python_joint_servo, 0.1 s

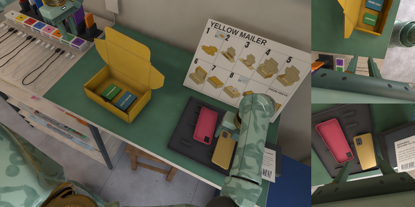R joints 90 60 -63 75 124 -128 52, 569 -470 93, -1 -1 -100, 9 -100 1, 75. L joints 111 38 -69 88 153 -141 18, 553 203 234, 0 -11 -99, -100 1 0, 29. Torso joints 205. Base. Camera 171 -353 747, 49 23 -84, 52 -85 7
right.servo_j([1.574, 1.044, -1.108, 1.302, 2.166, -2.225, 0.916])
right.gripper.move(0.075)
left.servo_j([1.929, 0.669, -1.208, 1.541, 2.678, -2.469, 0.313])
left.gripper.move(0.029)
torso.move(0.205)
base.move(0.000, 0.000, 0.000)

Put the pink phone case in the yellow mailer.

right.servo_j([1.592, 0.920, -1.115, 1.274, 2.153, -2.246, 0.991])
right.gripper.move(0.079)
left.servo_j([1.928, 0.668, -1.208, 1.542, 2.677, -2.468, 0.313])
base.move(0.000, 0.000, 0.001)
